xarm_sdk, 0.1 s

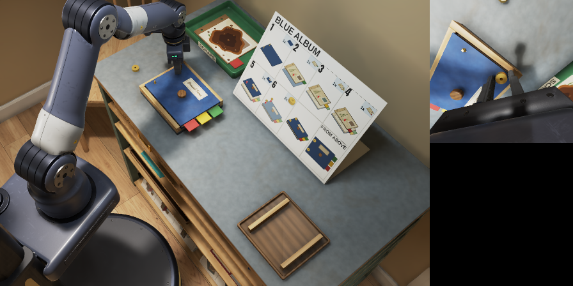R 596 -6 66, 1 0 -100, 82 57 1, 32. Base. Camera -197 -645 1196, 45 29 -84, 52 -85 -1
arm.set_servo_cartesian([595.8, -6.4, 66.2, 179.6, 0.4, 124.6])
arm.set_gripper_position(246)
base.move(0.0, 0.0, 0.0)

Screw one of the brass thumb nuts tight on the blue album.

arm.set_servo_cartesian([596.2, -6.9, 66.2, 179.7, 0.5, 152.9])
base.move(-0.1, 0.0, 0.0)
